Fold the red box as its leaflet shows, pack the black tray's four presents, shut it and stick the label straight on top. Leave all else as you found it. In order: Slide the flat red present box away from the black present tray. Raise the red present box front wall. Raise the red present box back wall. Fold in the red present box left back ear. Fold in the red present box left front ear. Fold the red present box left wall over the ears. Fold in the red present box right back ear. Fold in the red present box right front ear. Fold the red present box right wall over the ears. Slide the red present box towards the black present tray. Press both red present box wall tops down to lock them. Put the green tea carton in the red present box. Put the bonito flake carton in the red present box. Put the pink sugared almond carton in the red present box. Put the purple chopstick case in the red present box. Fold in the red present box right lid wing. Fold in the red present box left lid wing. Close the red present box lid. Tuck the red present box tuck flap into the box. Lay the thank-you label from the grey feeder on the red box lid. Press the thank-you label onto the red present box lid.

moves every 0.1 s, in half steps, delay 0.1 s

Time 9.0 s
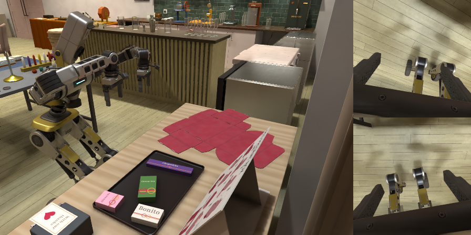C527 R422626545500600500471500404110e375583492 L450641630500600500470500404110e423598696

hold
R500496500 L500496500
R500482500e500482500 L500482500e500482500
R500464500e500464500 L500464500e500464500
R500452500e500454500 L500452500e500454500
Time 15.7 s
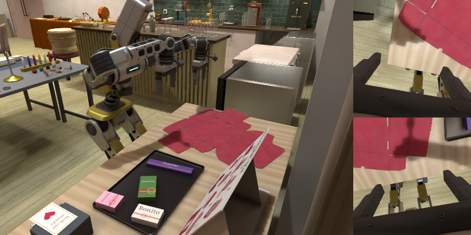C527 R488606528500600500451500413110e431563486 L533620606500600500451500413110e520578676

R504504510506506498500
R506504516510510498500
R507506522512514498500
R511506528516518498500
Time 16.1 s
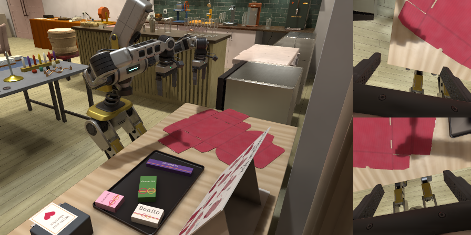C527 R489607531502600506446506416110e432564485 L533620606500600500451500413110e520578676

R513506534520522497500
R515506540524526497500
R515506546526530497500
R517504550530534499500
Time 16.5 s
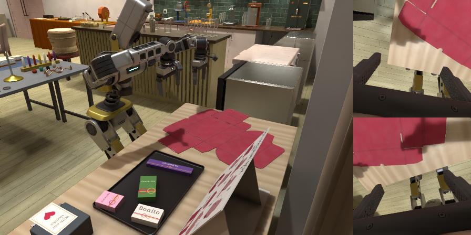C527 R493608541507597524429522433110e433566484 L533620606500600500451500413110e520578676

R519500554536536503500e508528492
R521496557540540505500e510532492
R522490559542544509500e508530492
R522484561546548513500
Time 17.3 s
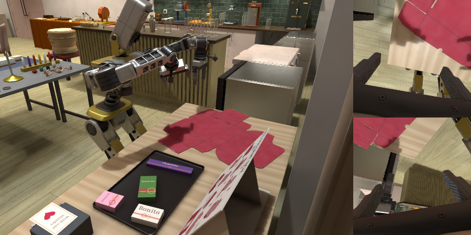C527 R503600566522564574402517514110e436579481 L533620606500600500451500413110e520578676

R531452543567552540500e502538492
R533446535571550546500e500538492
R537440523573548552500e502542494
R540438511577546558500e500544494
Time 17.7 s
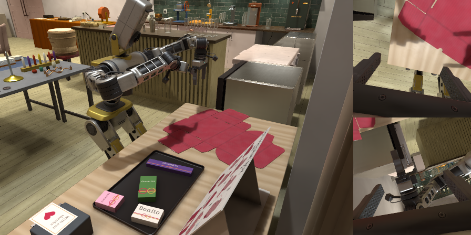C527 R510588572535531589417467544110e436587480 L533620606500600500451500413110e520577676

R542438499582542560500e496540494
R544440485586538562500e494540494
R547444469590534566500e496544494
R549448457594530566500e496546498
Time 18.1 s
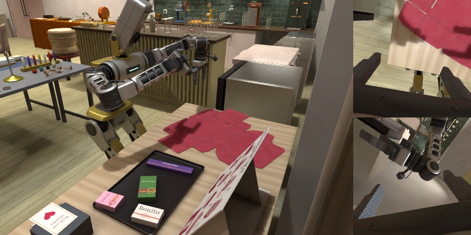C527 R520576568553495585458412522110e436595479 L533620606500600500451500413110e520578676

R549458445596526566500e496546500
R548466433598524564500e494544500
R548478419602522561500
R546488409605518557500
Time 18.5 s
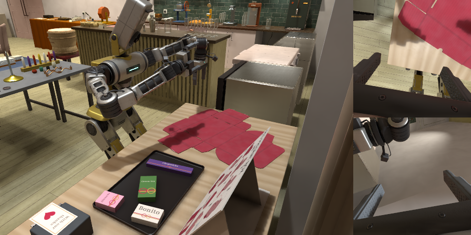C527 R530569553574471561501410456110e434604479 L533620606500600500451500413110e520578676

R544502401609518553500
R541516393611518551500e488540502
R537532387613520547500e488530502
R531548381613524543500e488528502
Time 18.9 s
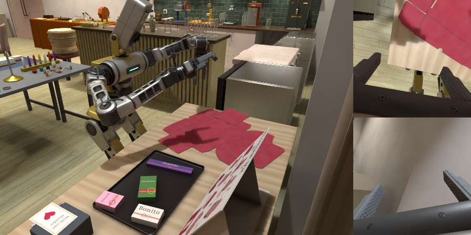C527 R538572533590467527515465408110e432612479 L533620606500600500451500413110e520577676

R523568383611528539500e490530504
R513582392607530537500e492526504
R502592404599532534500e494522504
R492598418589534532500e496518504
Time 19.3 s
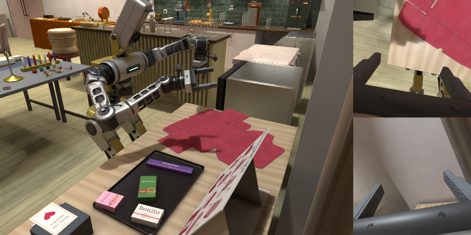C527 R541592508598493484489549414110e429618480 L533621606500600500451500413110e520578676

R482602432581536532500e498514504
R475602447573536532500e498512504
R467600459565536530500e498512504
R461594469557536531500e500510504
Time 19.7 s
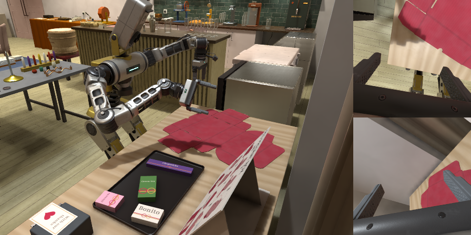C527 R536611498591525466460577450110e429621481 L533620606500600500451500413110e520577676

R455588477549534529500e500510504
R454578485543532527500e500508502
R452570491537528527500e500506502
R452560495531526525500e500508504
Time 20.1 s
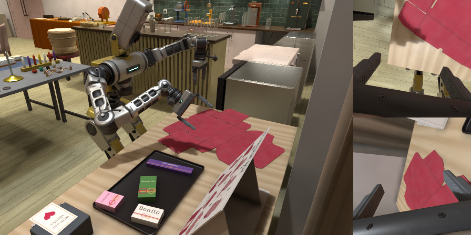C527 R525629494571557460435575492110e428623481 L533620606500600500451500413110e520578676

R456552499527524521500e498506502
R460544501522522519500e500504502
R464534501516518518500e502502502
R470526503512514514500e500504502
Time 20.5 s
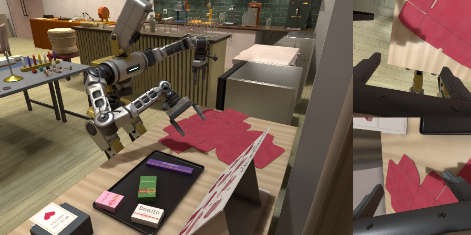C527 R517638494558571460426566511110e428624482 L533620606500600500451500413110e520577676

R476520503510510510500e500504502
R484514502508508508500e500502500
R492508500
hold
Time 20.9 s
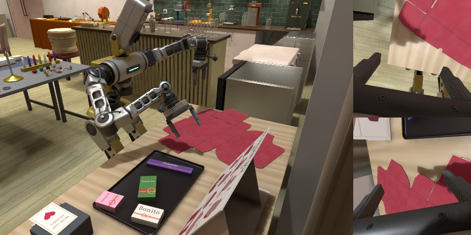C527 R514641495551576461423561519110e428625482 L533620606500600500451500413110e520578676

hold
R500500500
hold
R500502500500500500463 L504502498498500500488
R504516498 L528510487492496496500
R510532494500500500460 L557520473486494492474
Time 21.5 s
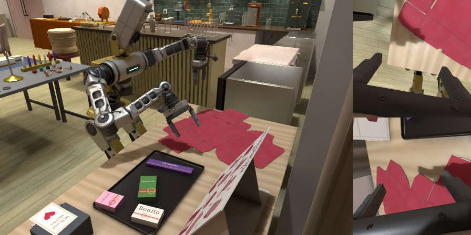C527 R514642494551576460423561519073e428625482 L535621605501600497452498412098e520578676

R514540492500500500464 L581528460478492491500
R514538492500500500460 L593532454474490489483
R514538494500500500463 L597532454472488487500e510518488
R514536494 L599532451472490487483e512516482
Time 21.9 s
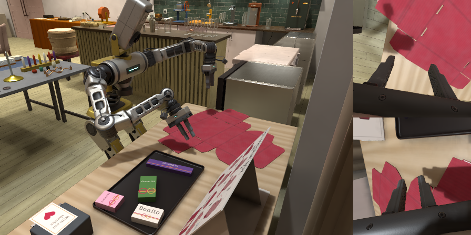C527 R517651493551577460423561519000e427628483 L557628595511597478459485410049e522582673

R508524496 L599530451472490487500
L601532451472488487483
L601530451472488487500
L599530451472490487482
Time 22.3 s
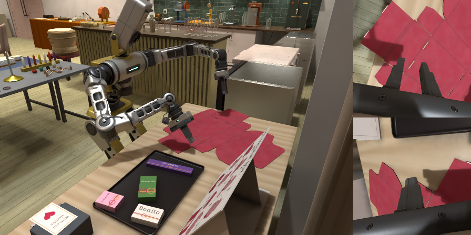C527 R518653492551576460423561519000e427629484 L578635585521590461464470412015e526588667

L599528451472490487500e515526458
L599532453472488487489
L591540454476490487500
L579554454482492490500
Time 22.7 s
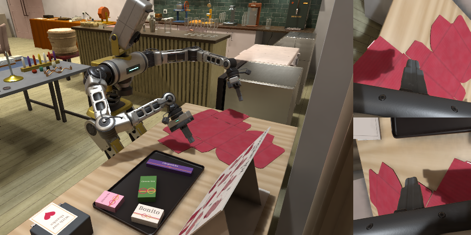C527 R518653492551576460423561519000e427629484 L597643575532579448467458416000e529595657

L557560459488496494500
L535560467494498496500
L518538482
hold
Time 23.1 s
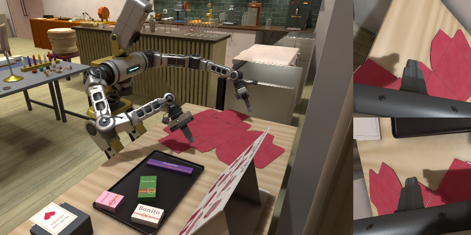C527 R518653492551576460423561519000e427629484 L604653570534577445467455417000e530603645

hold
hold
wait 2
Le498518500
Le496534498
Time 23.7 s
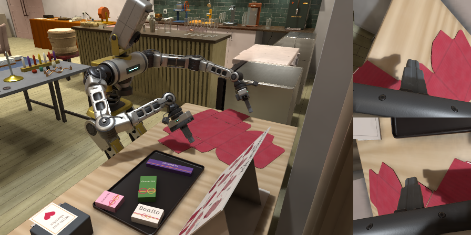C527 R518653492551576460423561519000e427629484 L604653570534576445467455417000e530604645

Le496534496
Le496530494
Le496530492
Le494532490
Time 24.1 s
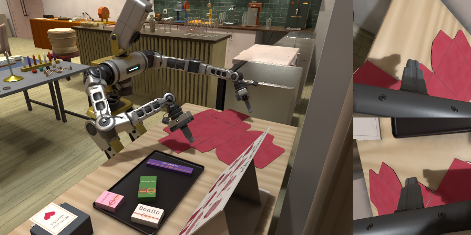C527 R518653492551576460423561519000e427629484 L604653570534577445467455417000e528611644

Le494530488
Le494528486
Le492528484
Le492528482
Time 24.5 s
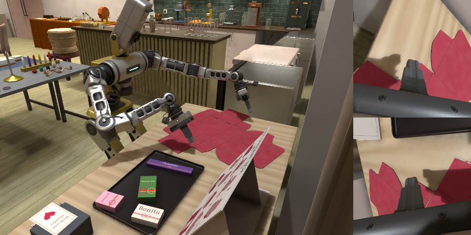C527 R518653492551576460423561519000e427629484 L604653570534577445467455417000e527618641

Le491526480
Le489526478
Le489524476
Le489522474
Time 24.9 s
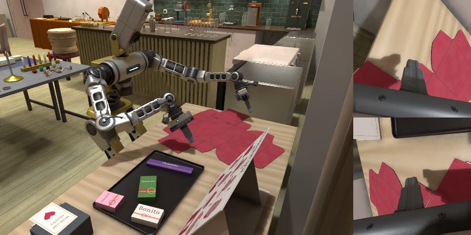C527 R518653492551576460423561519000e427629484 L604653570534577445467455417000e525623637

hold
hold
hold
R492538500 L494536502
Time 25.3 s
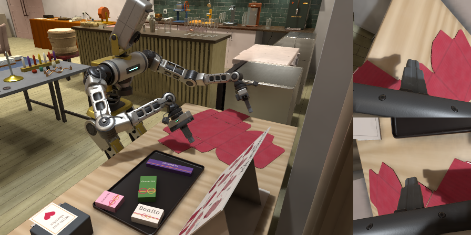C527 R518653492551576460423561519000e427629484 L604653570534577445467455417000e524625635

R484572502 L488570502
R484570504e478522505 L486570506
R490540508 L488540506
R488518512 L488520512
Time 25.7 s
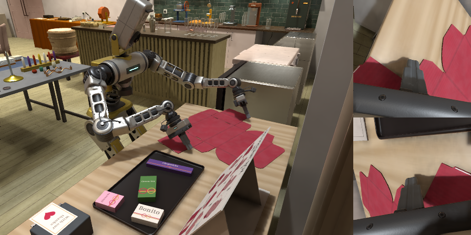C527 R516665493551576460423561519000e423634485 L602664571534576445467455417000e521631637

R486508516 L484510518500498500500
R486506516502496502500 L477506529502494502500
R486506514502492504500 L467506537502492502500
R486506512502486504500 L453506549502488502500e468544561
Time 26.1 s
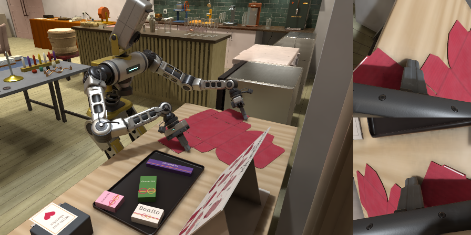C527 R513666496552576462423562517000e421634484 L597665576536576446470455416000e518637644

R486506514500484502500 L441506557500484502500
R486506514500482502500 L436506562502482502500
R488506516500482502500 L436508562502482502500
R488506516502482502500 L435508560502484502500
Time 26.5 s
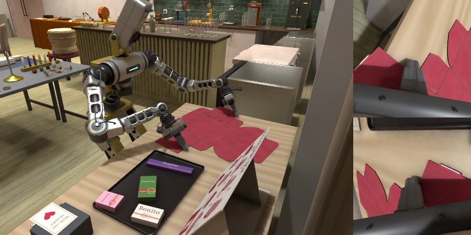C527 R511666498557576468422562508000e416633483 L585665588543576451480455413000e509645660

R488506518502482502500 L433508560502484502500
R488506518500482504500 L431508560502482504500
R487506520500482504500 L431508558502482504500
R481508524502486502500 L435508552502486504500
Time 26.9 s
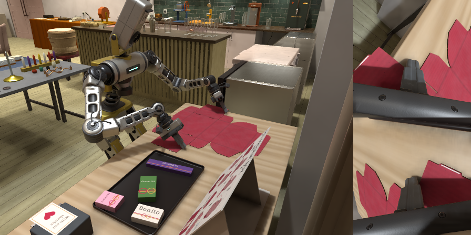C527 R509666501560576474421561499000e413632481 L572665598548576456490455411000e498648674

R473508525502490502500 L441508544502492504500
R471508523e482494494 L453508531
R470506519 L467508521502498502500
R478506515 L480508513
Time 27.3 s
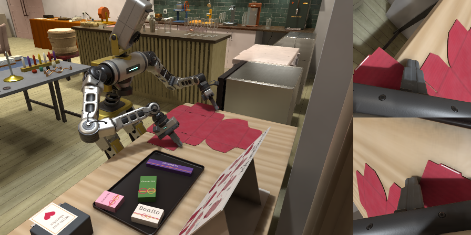C527 R504666505561576478422562494000e409631480 L562665606550576459495455411000e491648682

R486508508 L488508508
L494508504
L496508502
hold
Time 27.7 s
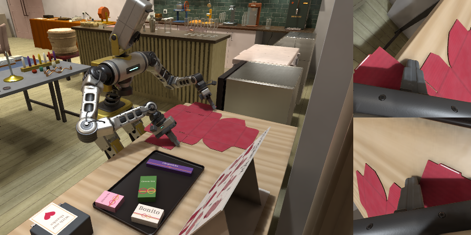C527 R502666506561576478422562495000e408631480 L560665607551576459495455411000e490648683

hold
B495500500
B483500500
B467500501
B456500501
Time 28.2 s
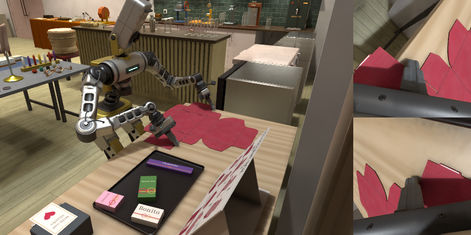C527 R499666508561576478422562495000e402631483 L556665609551576459495455411000e484648687

B455500501
B465500500
B481500500
R500508500
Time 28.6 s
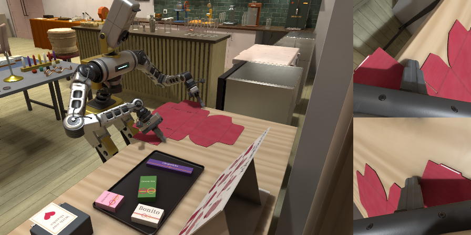C527 R483666517561576478422562494000e389631491 L540665619551576459495455411000e471648694

hold
hold
L500506498500500502500
L502506498
